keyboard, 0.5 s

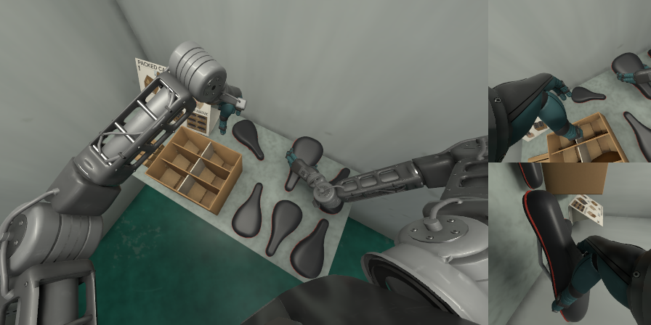R 257 734 308, 37 57 73, -89 1 45, 96, tips 17 -13 123, 21 107 123, 4 110 123, -13 108 121. L -41 441 311, -8 98 -18, -37 -20 -91, 73, tips 15 -3 124, 24 -90 126, 6 -91 125, -10 -40 66. Base. Head -30 68. Camera 896, 0 93 38, 100 0 0

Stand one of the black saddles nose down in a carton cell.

R> a69 r66 s23 i17 q4 l10 x5 thumb -1 0 0 L> d64 r43 s20 k7 q3 l6 x1
